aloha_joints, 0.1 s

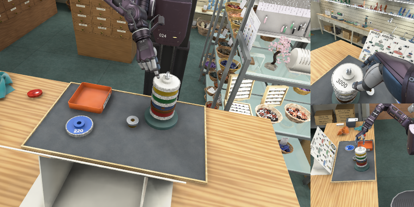R joints 129 34 -124 106 89 -33 81, 535 -7 236, -2 48 -88, 99 10 3, 31, tips 12 9 105, 13 70 105, 5 37 63, -8 34 55, -18 33 50. Torso joints 656. Base. Camera 1192 36 661, -75 -4 -66, -14 99 10
[2.251, 0.591, -2.156, 1.855, 1.557, -0.572, 1.420, 0.39, 0.012, 0.009, 0.105, 0.013, 0.070, 0.105, 0.005, 0.037, 0.063, -0.008, 0.034, 0.055, -0.018, 0.033, 0.050, 0.656, 0.000, 0.000, 0.000]

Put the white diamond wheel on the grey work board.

[2.254, 0.555, -2.139, 1.875, 1.471, -0.607, 1.635, 0.39, 0.013, 0.009, 0.105, 0.013, 0.070, 0.105, 0.005, 0.037, 0.063, -0.008, 0.034, 0.055, -0.018, 0.033, 0.050, 0.655, 0.000, 0.000, 0.000]
